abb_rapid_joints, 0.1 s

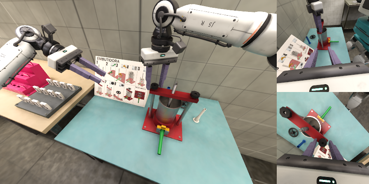R joints 108 18 -91 79 -74 97 -134, 494 -65 286, 0 0 -100, -28 96 0, 54. L joints 72 51 -49 79 -55 92 -62, 499 182 328, -7 -82 -57, -100 9 0, 45. Torso joints 346. Base. Camera 153 2 561, 73 2 -68, 3 -100 0
T_ROB_R: MoveAbsJ [107.7,18.2,-91.4,79.3,-74.2,97.0,-134.4], vmax, fine, tool0;
T_ROB_R: g_MoveTo 53.5;
T_ROB_L: MoveAbsJ [72.3,50.8,-48.9,79.1,-55.1,91.8,-61.7], vmax, fine, tool0;
T_ROB_L: g_MoveTo 45.1;
Set_torso [346.5];
Set_base [0.0,0.0,0.0];

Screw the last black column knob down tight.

T_ROB_R: MoveAbsJ [107.5,18.2,-91.4,79.3,-74.2,97.0,-135.1], vmax, fine, tool0;
T_ROB_R: g_MoveTo 13.5;
Set_base [0.1,0.0,0.0];
